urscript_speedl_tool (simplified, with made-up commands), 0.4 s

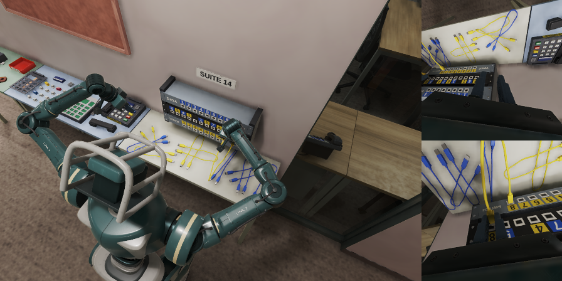R 147 948 680, 16 93 33, -90 0 44, 14. L -334 819 762, 34 90 28, -65 1 76, 26. Base. Camera 1929, 3 81 59, 100 -4 0

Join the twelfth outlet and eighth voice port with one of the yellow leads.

right: speedl(in_tool([-0.006, -0.015, 0.000, 0.02, 0.02, -0.01]), a=5)
right: rq_move(255)
left: speedl(in_tool([0.001, 0.001, -0.001, 0.00, 0.00, 0.00]), a=5)
left: rq_move(195)
set_base([0.000, 0.000, 0.000])
